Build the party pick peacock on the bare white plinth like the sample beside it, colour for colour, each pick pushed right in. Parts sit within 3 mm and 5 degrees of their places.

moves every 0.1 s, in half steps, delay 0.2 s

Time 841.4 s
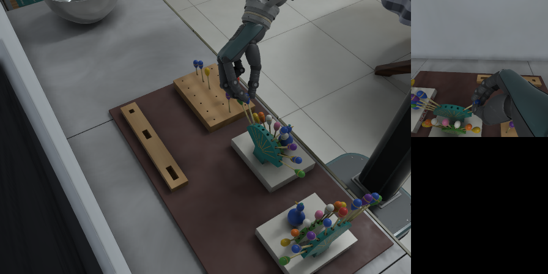C552 R522637384525577441406505466002t515539624i524556625m506557625r490543556l478542551e546585500

Rt500498500i500502500m500502500
Rt500498500i500502500m500503500
Rt500494500i500505500m500506500r500499501l500499501
R500496500t500494500i500505500m500506500r500499502l500498504
R498492504m500503500r500499505l500499503
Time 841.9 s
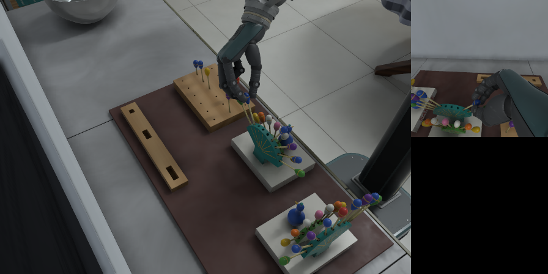C552 R522637384526577442406505466008t515536624i524559626m506559625r490543556l478542551e546585500

R495482512r500499504l501498504
R492476518r500499507l501499504
R492482523503498501500i499500500l501499504
R493494525506496503500t500501501i499498500m500499501r500499505l500500503
R495504519512496505500t500503499i499497499m500499500
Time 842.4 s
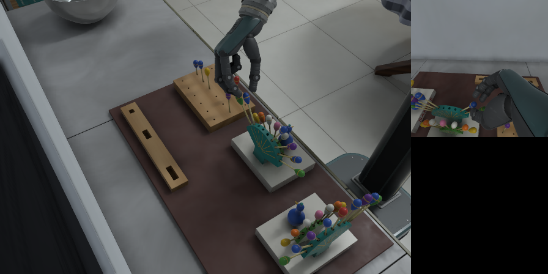C552 R520634386525577442406505466018t515531624i524564626m506564625r490541561l479539556e547585503

R496508514517494509500t500501500i500498500m500499500l500500501
R499508510519492510500
R499510510520492511500
R499514514526492513500e495484487
R497520518530490515500e495482487
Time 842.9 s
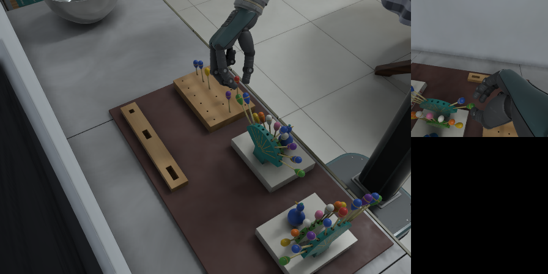C552 R518635392524585452408504462015t515532624i523562625m506563625r490540566l479539559e548583504

R497518515526490513500
R498516513522492510500
R499512510519494510500
R500514509519494510500
R498520513523492512500
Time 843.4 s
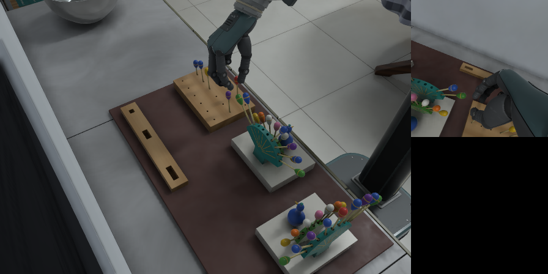C552 R516640397516595474411503454016t515532624i524562626m506563625r490540566l479539559e547580500

R497526515526490513500
R497526515518494508500
R500524512509498504500
R501514506
R503504501
